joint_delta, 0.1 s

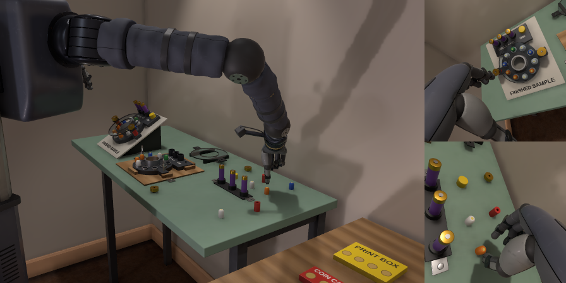R joints 78 71 -117 79 128 -19 -47, 519 -464 58, 0 0 -100, 91 42 0, 15, tips 15 26 124, 16 68 126, 6 43 74, -10 40 66, -21 39 60. L joints 40 81 -39 129 63 -65 38, 461 315 274, 1 0 -100, -99 17 -1, 96, tips 15 12 123, 21 -106 124, 4 -106 125, -13 -107 122, -28 -104 102. Torso joints 781. Base. Camera -576 -920 526, 82 49 -29, 52 -86 1

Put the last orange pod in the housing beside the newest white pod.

R462490525482525507469499t500499500i500500500m500500500r500500499l500500500 L500499500500500499500500 B500500500
